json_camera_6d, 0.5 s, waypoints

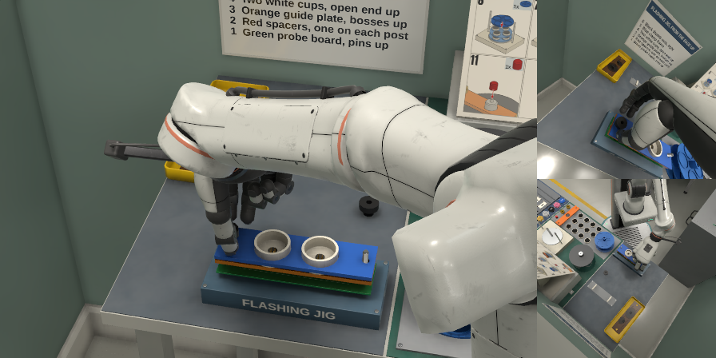R -47 60 1186, 3 77 64, 22 -63 74, 39, tips 17 35 177, 34 95 178, 9 95 178, -14 57 94, -30 56 84. Base. Camera 892, -3 -77 -63
{"arm": {"position": [-0.047, 0.060, 1.186], "rotation": [-0.975, -0.123, 0.187, 0.223, -0.630, 0.744], "gripper": 0.039, "thumb": [0.017, 0.035, 0.177], "index": [0.034, 0.095, 0.178], "middle": [0.009, 0.095, 0.178], "ring": [-0.014, 0.057, 0.094], "little": [-0.030, 0.056, 0.084]}, "base": [0.000, 0.000, 0.000]}

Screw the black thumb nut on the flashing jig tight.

{"arm": {"position": [-0.055, 0.064, 1.179], "rotation": [-0.977, -0.123, 0.176, 0.214, -0.625, 0.751], "gripper": 0.036, "thumb": [0.022, 0.038, 0.177], "index": [0.033, 0.095, 0.178], "middle": [0.009, 0.095, 0.178], "ring": [-0.014, 0.057, 0.094], "little": [-0.030, 0.056, 0.084]}, "base": [0.000, 0.000, 0.000]}
